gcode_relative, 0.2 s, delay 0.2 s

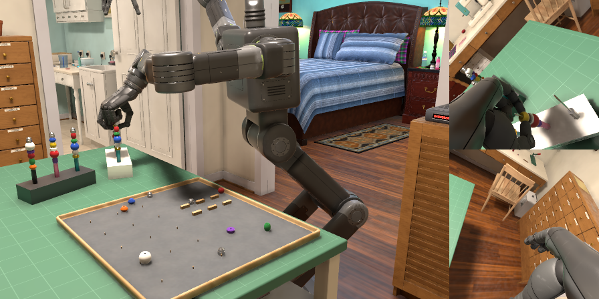R 418 -371 478, 0 0 -100, 100 0 0, 96, tips 15 -12 123, 21 106 124, 4 106 125, -13 107 122, -28 104 102. L 476 50 120, 0 1 -100, -98 -20 0, 4, tips 17 -33 106, 18 -59 108, 7 -45 63, -10 -43 56, -22 -42 51. Base. Camera 479 1350 423, -24 -93 -28, -97 26 -1

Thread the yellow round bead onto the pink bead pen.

T2 G91 G1 X0.0 Y0.0 Z0.0 A0.0 B0.0 C0.0 S0.0
T2 M100 (thumb) 0.8 1.0 0.7
